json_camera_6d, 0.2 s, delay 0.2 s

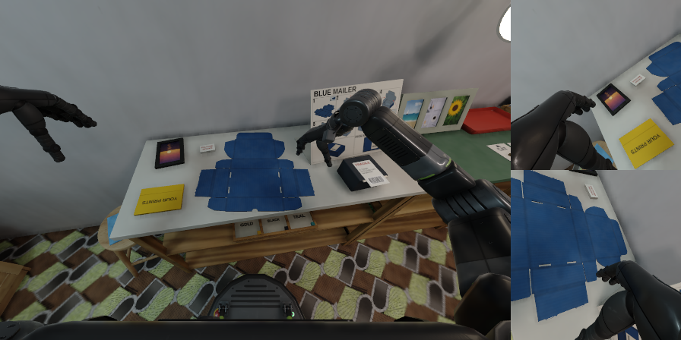R 202 -44 595, 19 70 69, -69 -40 60, 96, tips 15 -12 123, 21 106 124, 4 106 125, -13 107 122, -28 104 102. L -406 -73 383, 12 63 77, 8 77 -64, 96, tips 15 12 123, 21 -106 124, 4 -106 125, -13 -107 122, -28 -104 102. Base. Head 0 48. Camera 1385, 0 -64 -77
{"right": {"position": [0.202, -0.044, 0.595], "rotation": [-0.696, 0.592, -0.406, -0.692, -0.402, 0.600], "gripper": 0.096, "thumb": [0.015, -0.012, 0.123], "index": [0.021, 0.106, 0.124], "middle": [0.004, 0.106, 0.125], "ring": [-0.013, 0.107, 0.122], "little": [-0.028, 0.104, 0.102]}, "left": {"position": [-0.406, -0.073, 0.383], "rotation": [0.989, -0.142, -0.045, 0.081, 0.766, -0.638], "gripper": 0.096, "thumb": [0.015, 0.012, 0.123], "index": [0.021, -0.106, 0.124], "middle": [0.004, -0.106, 0.125], "ring": [-0.013, -0.107, 0.122], "little": [-0.028, -0.104, 0.102]}, "base": [0.000, 0.000, 0.000], "head": [0.002, 0.839]}

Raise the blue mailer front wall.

{"right": {"position": [0.203, -0.045, 0.595], "rotation": [-0.696, 0.592, -0.406, -0.692, -0.402, 0.600], "gripper": 0.096, "thumb": [0.015, -0.012, 0.123], "index": [0.021, 0.106, 0.124], "middle": [0.004, 0.106, 0.125], "ring": [-0.013, 0.107, 0.122], "little": [-0.028, 0.104, 0.102]}, "left": {"position": [-0.406, -0.055, 0.485], "rotation": [0.975, -0.202, -0.089, 0.085, 0.716, -0.693], "gripper": 0.096, "thumb": [0.015, 0.012, 0.123], "index": [0.021, -0.106, 0.124], "middle": [0.004, -0.106, 0.125], "ring": [-0.013, -0.107, 0.122], "little": [-0.028, -0.104, 0.102]}, "base": [0.000, 0.000, 0.000], "head": [0.003, 0.838]}
